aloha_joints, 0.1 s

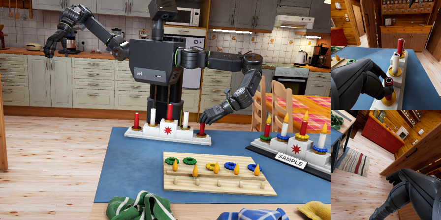R joints -14 128 27 114 101 -54 45, 493 -282 336, 0 0 -100, 100 0 0, 81, tips 13 -10 103, 18 89 104, 3 90 105, -11 90 102, -24 88 86. L joints 83 103 -106 104 143 -61 -44, 315 382 100, -34 -53 -78, -84 54 0, 7, tips 12 -26 104, 13 -54 105, 6 -38 53, -8 -35 47, -19 -36 42. Torso joints 708. Base. Camera 1519 724 480, -88 -39 -26, -42 91 7
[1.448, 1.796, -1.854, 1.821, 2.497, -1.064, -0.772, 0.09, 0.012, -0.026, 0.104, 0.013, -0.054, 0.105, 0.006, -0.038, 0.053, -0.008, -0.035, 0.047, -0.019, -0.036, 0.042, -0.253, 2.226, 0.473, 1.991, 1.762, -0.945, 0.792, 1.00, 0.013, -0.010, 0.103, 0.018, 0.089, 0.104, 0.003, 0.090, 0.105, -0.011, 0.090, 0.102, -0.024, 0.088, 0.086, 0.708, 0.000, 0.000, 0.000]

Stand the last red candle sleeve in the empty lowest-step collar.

[1.448, 1.798, -1.851, 1.820, 2.497, -1.068, -0.770, 0.00, 0.012, -0.029, 0.104, 0.013, -0.050, 0.105, 0.006, -0.037, 0.053, -0.008, -0.035, 0.047, -0.018, -0.036, 0.042, -0.253, 2.227, 0.473, 1.991, 1.763, -0.946, 0.792, 1.00, 0.013, -0.010, 0.103, 0.018, 0.089, 0.104, 0.003, 0.090, 0.105, -0.011, 0.090, 0.102, -0.024, 0.088, 0.086, 0.708, 0.000, 0.000, 0.000]
